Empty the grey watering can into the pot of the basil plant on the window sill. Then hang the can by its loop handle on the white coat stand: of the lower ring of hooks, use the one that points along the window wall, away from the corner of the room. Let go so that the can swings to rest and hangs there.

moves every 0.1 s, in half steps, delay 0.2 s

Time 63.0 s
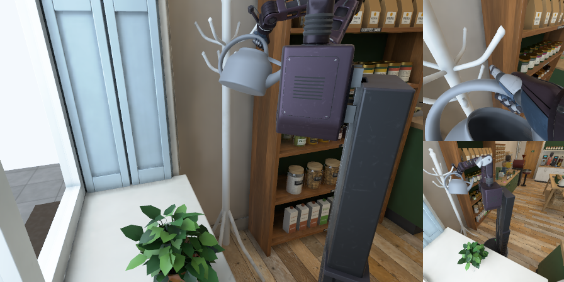C522 R542507544444573540561503579000t555580567i516532557m504534554r492532550l482532551e617469493

Rm502499499r500501498
Rm502500498
Rr499502496
Ri500501496m500501497
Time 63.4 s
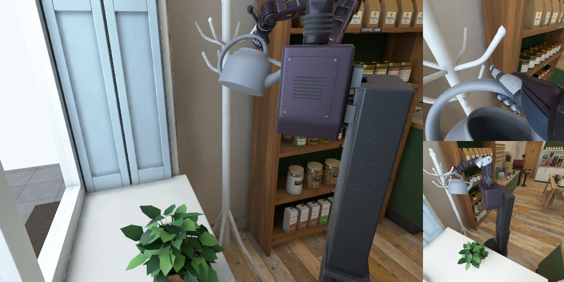C522 R541507543444573540561503579000t555580567i517532557m505533554r492531550l482532551e616469493

Ri499501495m499502497r499502495
hold
hold
hold
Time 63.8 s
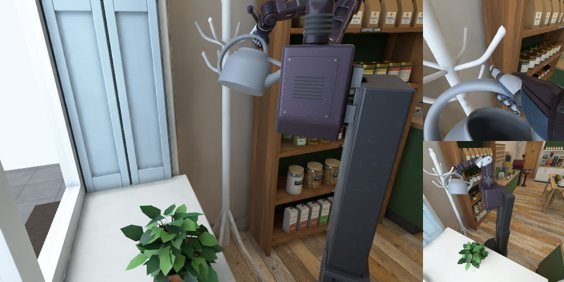C522 R541507543444573540561503579000t555580567i517532557m505533554r492532550l482532551e616469493

hold
hold
hold
hold
